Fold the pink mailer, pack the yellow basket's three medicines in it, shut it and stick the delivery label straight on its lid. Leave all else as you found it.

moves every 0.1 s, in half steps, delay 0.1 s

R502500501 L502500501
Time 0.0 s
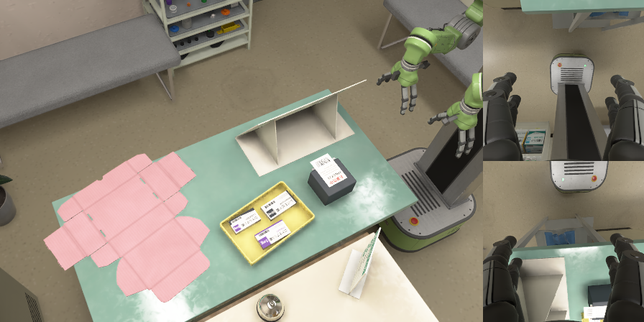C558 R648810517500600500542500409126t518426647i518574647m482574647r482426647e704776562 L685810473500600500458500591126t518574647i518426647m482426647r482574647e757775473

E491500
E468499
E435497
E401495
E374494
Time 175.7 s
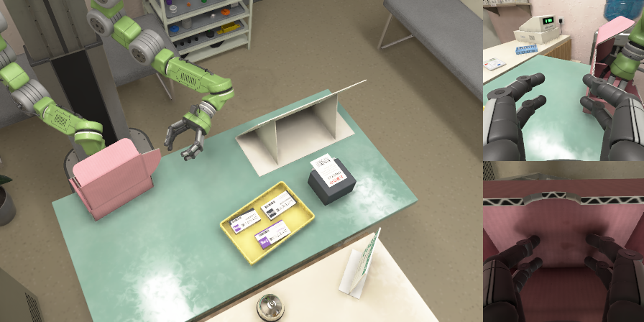C558 R402848442516597480579499561063t518460647i518539647m482540647r482459646e333802500 L458810452445525421418502558052t519534646i518466647m482466646r482534646e429785542

Rt500501500 L469522459497514510500
L460512468493518510500
L458506485492520507500
Ri500506503 L459504506496518503500
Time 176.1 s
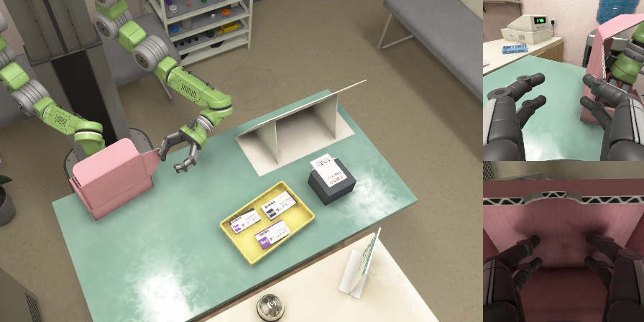C558 R402848442516597480579499561063t519460647i518539647m482540647r482459646e333802500 L450813446435519427425498566052t519534646i518466647m482466646r482533646e432786537

Ri500507502 L454502515498516499500
Ri500508502 L450500515498516499500r500500501
L448500509498516499500r500501501
Rt500501500i500508502 L450500501500514500500
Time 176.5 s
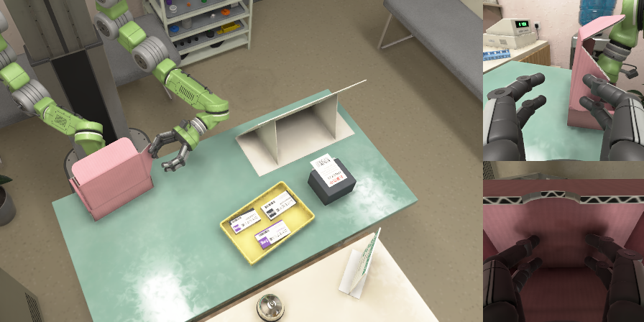C558 R402848442516597480579499561063t519460647i518539647m482540647r482459646e333802500 L441813449426518435434500575051t519533646i518466647m482466646r482533646e429786537

Ri500508502 L452502493500510500500
L454500488500506500500t500504501
L464500486500504500500t500506502
L479502489
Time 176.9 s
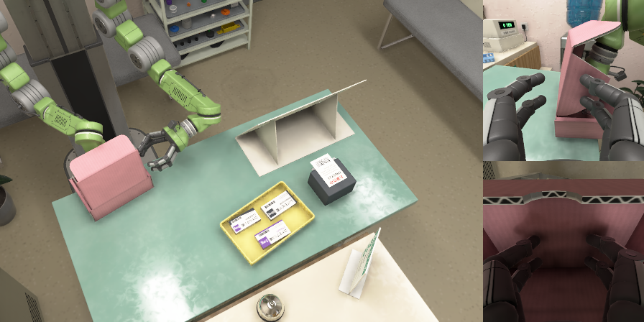C558 R402848441516597480579500561063t519460646i518539646m482540647r482459646e333802500 L431813449422518440439500580050t519531646i518466647m482466646r482534647e426786538

Ri500509503 Lt500504501
hold
hold
hold
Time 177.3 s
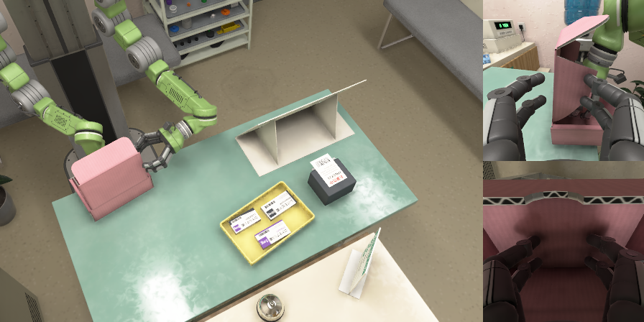C558 R402848441516597480579499561063t519461646i518540646m482540647r482459646e333802500 L430813448421517441440500580054t519536647i518466647m482466646r482534647e426786538

Rt499499501 Lt499500500
L502502496
Lt500499500
Rt500499500
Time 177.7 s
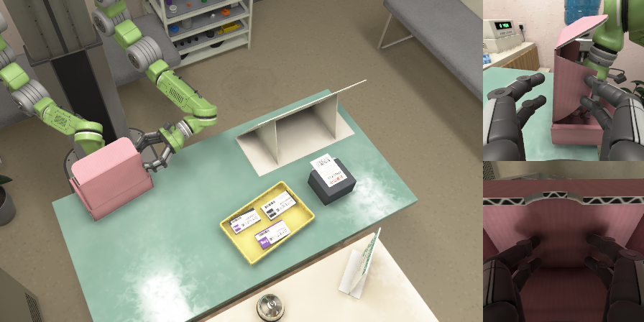C558 R402848441516597480579499561063t518461647i518539646m482540647r482459646e333802500 L430813448421517441440500580054t518536647i518466647m482466646r482534647e426786538

Ri500510503 Lt500498500
hold
Rt500499500i500510502 Lt500497500i500503500m500502501r500497500
L495504488500500500500t500494500i500505500m500505500r500495500
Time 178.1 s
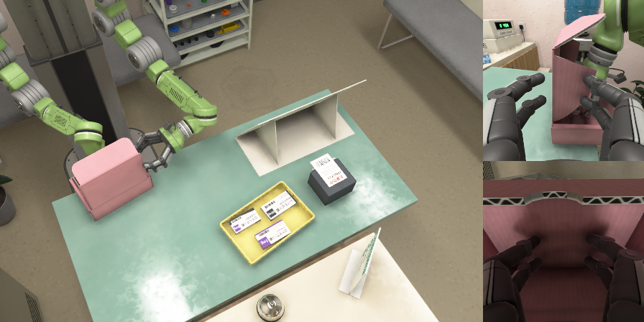C558 R402848441516597480579499561063t518460646i518539646m482540647r482459646e333802500 L430813448421517441440500580052t518534647i518466647m482466647r482534647e426786538

Ri500511503 L489504483i500505500r500495500
Ri500511503 L484502478500502500500t500494500i500506500m500506500r500494500
L482502477t500494500i500506500m500505500r500494500
Rt500499501 L483502476t500494500i500506500m500505500r500494500
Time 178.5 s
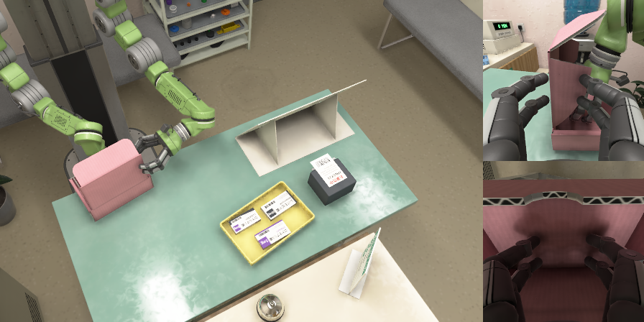C558 R402848441517597480579499561063t518460646i518539646m482540647r482459646e333802500 L427813445421517442441500581038t518527647i518473647m482473647r482527647e426787536

L485502477t500500499i500506500m500505500r500494500
Ri500512503 L485502477500500500500t500502500i500506500m500505500r500494500
Ri500512502 L484502478i500506500m500505500r500494500
Rt500498501 L488502476i500501500m500505500r500499500
